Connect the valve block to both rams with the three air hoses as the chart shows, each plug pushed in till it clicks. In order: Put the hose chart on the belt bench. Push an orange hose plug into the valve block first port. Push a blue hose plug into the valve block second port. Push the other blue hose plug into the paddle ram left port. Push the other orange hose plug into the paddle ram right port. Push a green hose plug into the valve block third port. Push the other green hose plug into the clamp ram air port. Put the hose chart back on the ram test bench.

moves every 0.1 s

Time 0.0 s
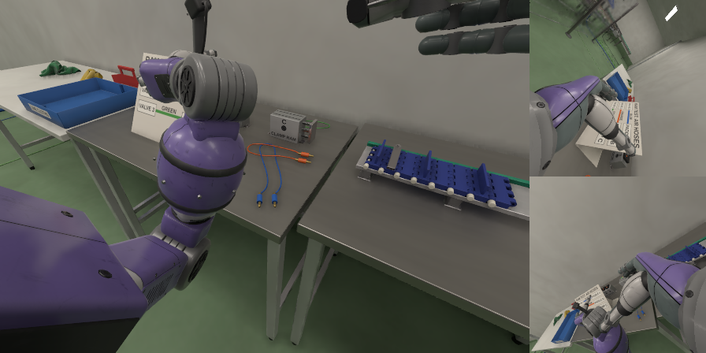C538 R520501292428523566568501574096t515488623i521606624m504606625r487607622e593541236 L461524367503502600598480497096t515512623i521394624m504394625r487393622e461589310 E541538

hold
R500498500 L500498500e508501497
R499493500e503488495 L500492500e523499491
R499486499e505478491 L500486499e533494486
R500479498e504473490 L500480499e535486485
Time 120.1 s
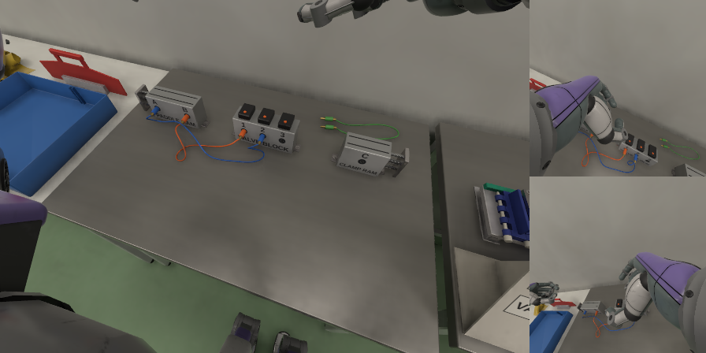C557 R513526323425555535543500591042t515508618i515586619m507544575r490540566e604537263 L454536358567570522532500405014t517473606i517432608m507456575r490460566e401563292 E516557

B519512577
B519512578
B519512577
B518512573
B517511568
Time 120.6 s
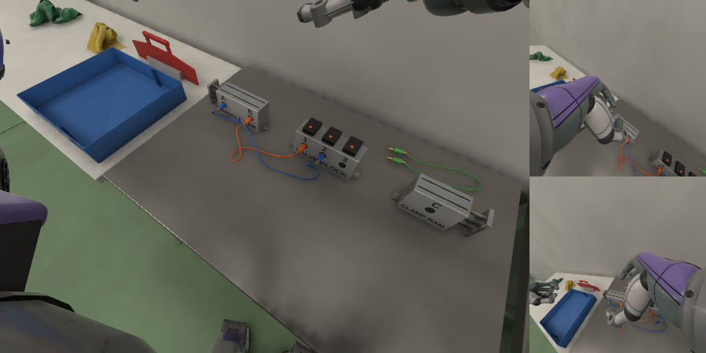C557 R513526323425555535542500591042t515508618i515586619m507544575r490540566e604537263 L454536358567570522532500405014t517473606i517432608m507456575r490460566e401563292 E516557

B516509560
B513507549
B510506540
B507504528
B504502515
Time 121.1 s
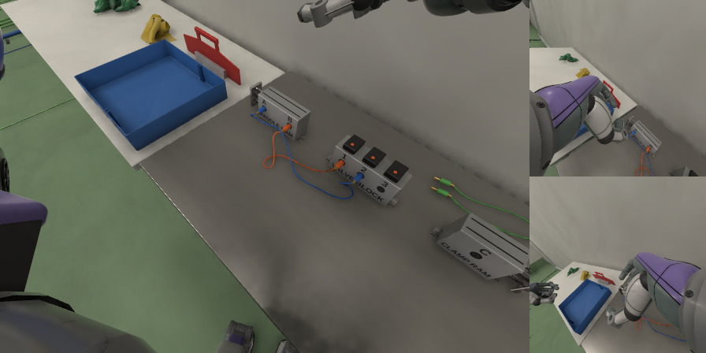C557 R513526323425556535543500590042t515508618i515586619m507544575r490540566e603537266 L454536358567570522532500405014t517473606i517432608m507456575r490460566e400563290 E516557

hold
hold
hold
hold
hold
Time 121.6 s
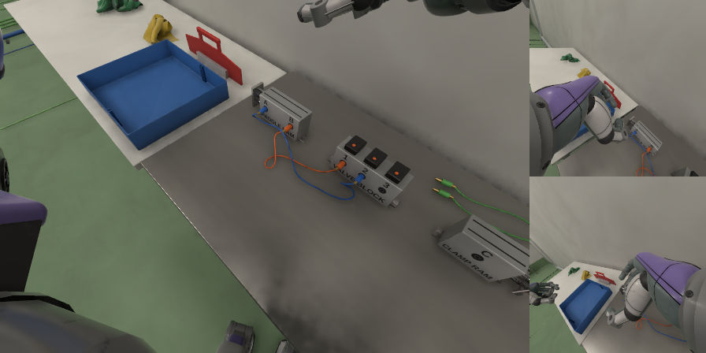C557 R513526323425555536543500591042t515508618i515586619m507544575r490540566e603537267 L454536358567571522532500405014t517473606i517432608m507456575r490460566e399563290 E516557

hold
hold
R507510500499501496500
R514521500498502492500
R523531503497503490500
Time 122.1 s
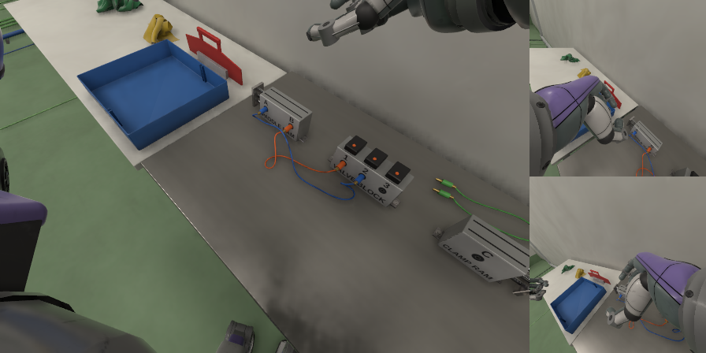C557 R516531324429560536544499590042t515508618i515586619m507544575r490540566e604538265 L454536358567571522532500405014t517473606i517432608m507456575r490460566e399563290 E516557

R530538506497503490500
R535540509497502491500
R537540510497502491500
R537538511498502493500
R537537511498502494500
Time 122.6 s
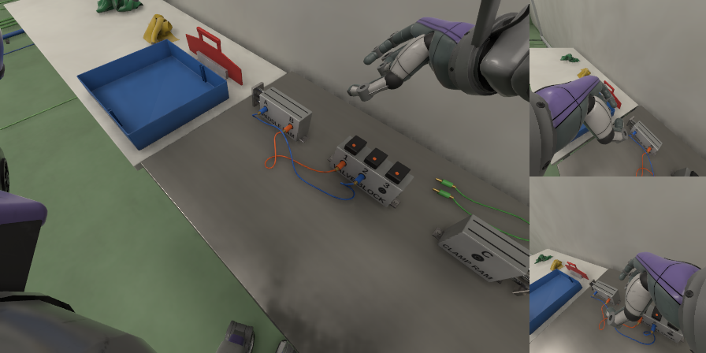C557 R535552328441572535547496588042t515508618i515586619m507544575r490540566e612544251 L454536358567570522532500405014t517473606i517432608m507456575r490460566e399563290 E516557

R540538511498502494500
R540537511498502495500
R539536510498502496500
R539536509498502496500
R541537508498502496500
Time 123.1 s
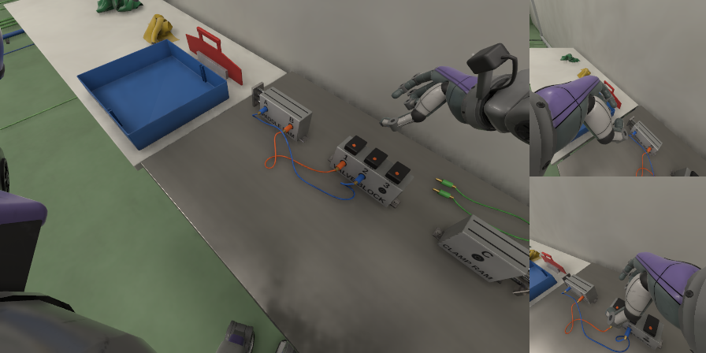C557 R559574334449579534550495587042t515508618i515586619m507544575r490540566e617547238 L454536358567570522532500405014t517473606i517432608m507456575r490460566e399563290 E516557

R542536507498502496500
R542536506498501496500
R542536505498501497500
R542535503498502497500
R543535501497502496500
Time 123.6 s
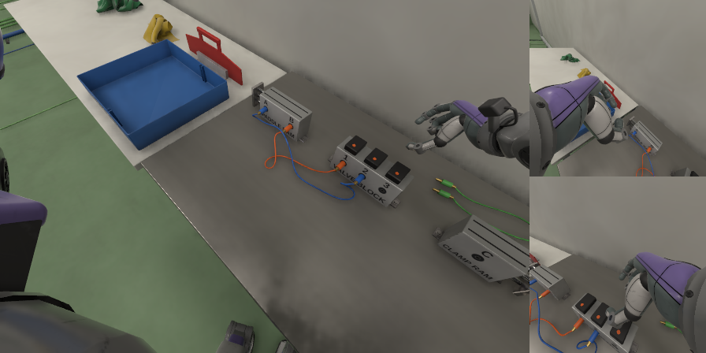C557 R581594336455584531551496586042t515508618i515586619m507544575r490540566e618549230 L454536358567571522532500405014t517473606i517432608m507456575r490460566e399563290 E516557

R544535498497501496500e502498494
R542534496497501497500e501498495
R543535494497502497500e500501496
R542534492497502496500e500502497
R543535489497501496500
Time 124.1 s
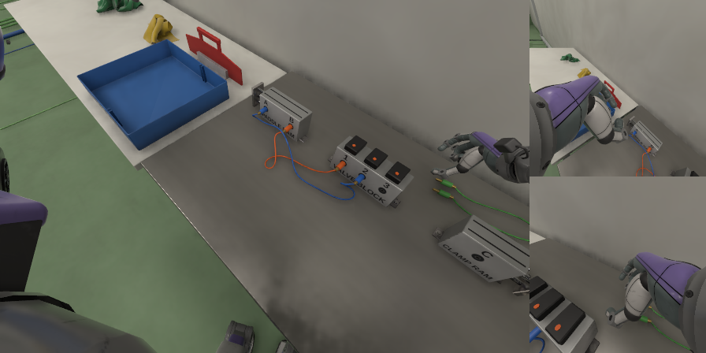C557 R605613333461588527553498585042t515508618i515586619m507544575r490540566e618549228 L454536358567571522532500405014t517473606i517432608m507456575r490460566e399563290 E516557

R541531487497501496500
R541532483496502496500
R539531481496501496500
R533525482497501496500
R526520484497501497500
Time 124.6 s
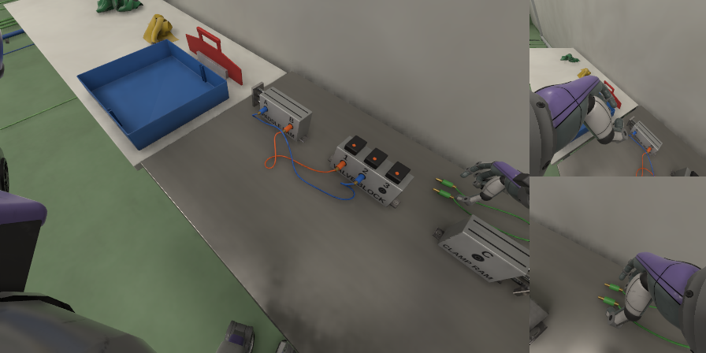C557 R625628323467592522554499584042t515508618i515586619m507544575r490540566e618550226 L454535358567571522532500405014t517473606i517432608m507456575r490460566e399563290 E516557

R517513488498501498500
R511508492498500498500
R506504496499500499500
hold
hold
hold
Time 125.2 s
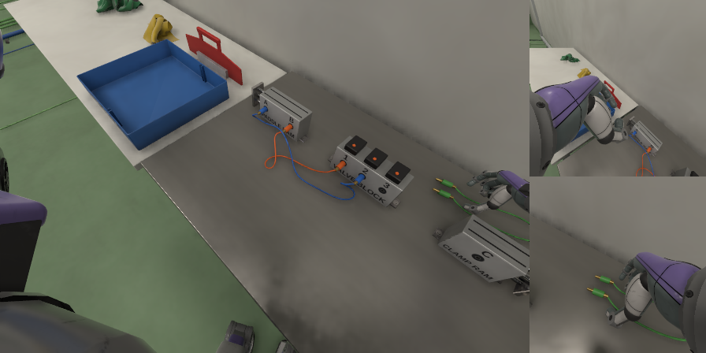C557 R629631320469593520554500584042t515508618i515586619m507544575r490540566e618551226 L454535358567571522532500405014t517473606i517432608m507456575r490460566e399563290 E516557

R490503502
R479507503500501500500
R474509503
R477508503
R486509502
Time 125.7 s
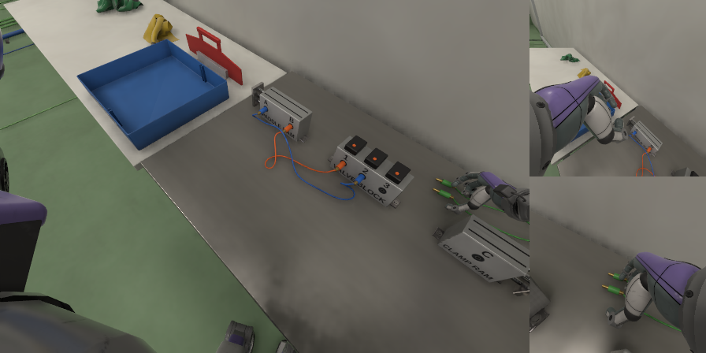C557 R621634321469593520555500583042t515508618i515586619m507544575r490540566e617554226 L454536358567571522532500405014t517473606i517432608m507456575r490460566e399563290 E516557

R495510501
R500509501
R502506502
R503503505
R505501508
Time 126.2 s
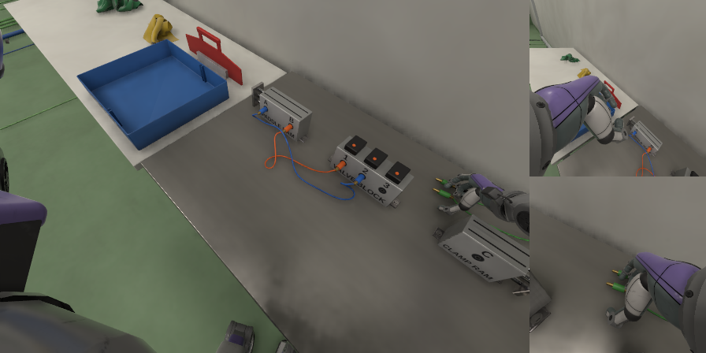C557 R619638323469593520555500583042t515508618i515586619m507544575r490540566e616556228 L454535358567571522532500405014t517473606i517432608m507456575r490460566e399563290 E516557

R506500509
R507499509
R505500507
R503500505
hold
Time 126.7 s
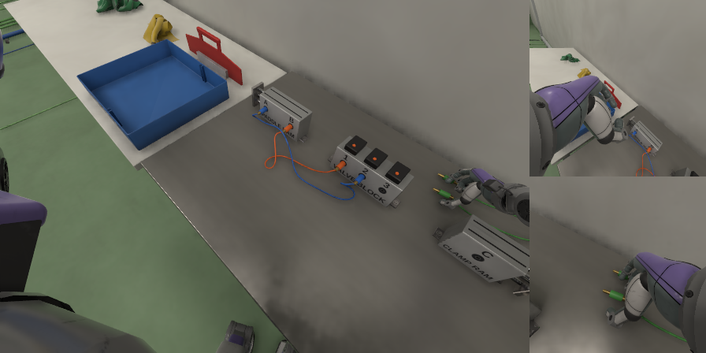C557 R622638327469593520555500583042t515508618i515586619m507544575r490540566e615556233 L454535358567571522532500405014t517473606i517432608m507456575r490460566e399563290 E516557

hold
hold
R500500498t500501498i500498497
R500501497t501508490i501493489
R500501497t501512489i501488490
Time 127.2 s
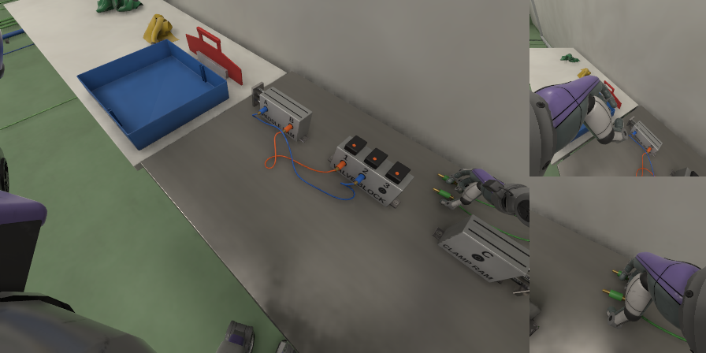C557 R622638326469593520555500583037t515511614i516582614m507544575r490540566e615556232 L454535358567571522532500405014t517473606i517432608m507456575r490460566e399563290 E516557

R500501496t501511492i501489493
Rt501509497i501490498
R500501498t501503499i501495499
R500502499t500501500i500497500
R500504499
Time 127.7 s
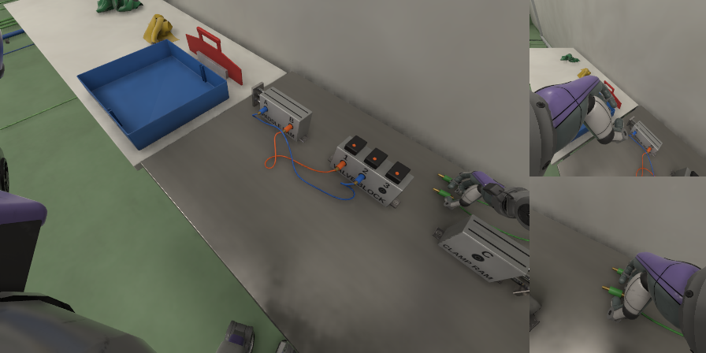C557 R622639325469593520555500583018t517523606i517569607m507544575r490540566e615556231 L454535358567571522532500405014t517473606i517432608m507456575r490460566e399563290 E516557

R500506500t500501500
R500507500i500498499m500500499
R500506500t501508498i502492497m500500497r500500498
R500505500t500501500i500499500m499500500r501500500
R499504500t501506498i501496499m500500499r500500499
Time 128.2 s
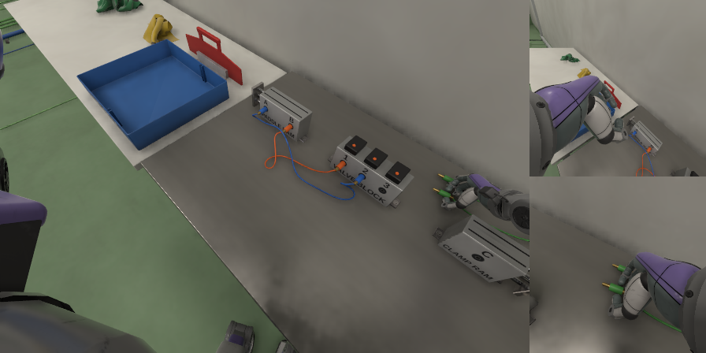C557 R622642325469593520555500583011t517527606i518563606m506544573r490540565e614558232 L454535358567571522532500405014t517473606i517432608m507456575r490460566e399563290 E516557

R500503500t500499501i499504502m500500501r500500501
hold
Rt500497501
hold
Rt500498501i500501500
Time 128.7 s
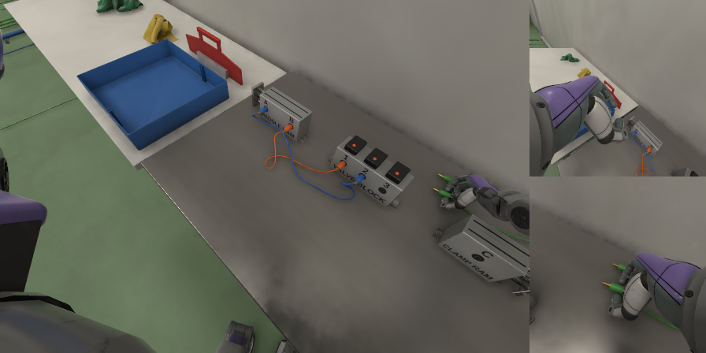C557 R622642325469593520555500583013t518527606i517567608m506544574r490540566e614558233 L454535358567571522532500405014t517473606i517432608m507456575r490460566e399563290 E516557

Rt500501501i500498500
Rt500504500i500495500
hold
Rt500504500i501495500
Ri501495500
